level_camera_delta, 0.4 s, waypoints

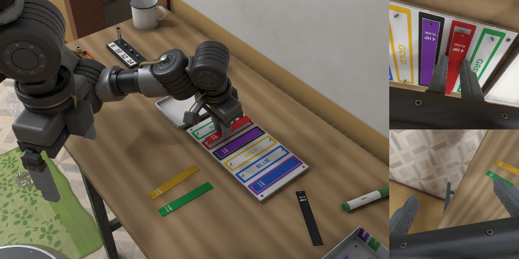R -182 472 395, 0 100 0, 26 0 97, 110. L 62 710 690, 16 98 12, -61 0 79, 19. Camera 746, 0 72 70, 100 0 0

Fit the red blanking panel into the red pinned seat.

R500500500 L500509500500500500481
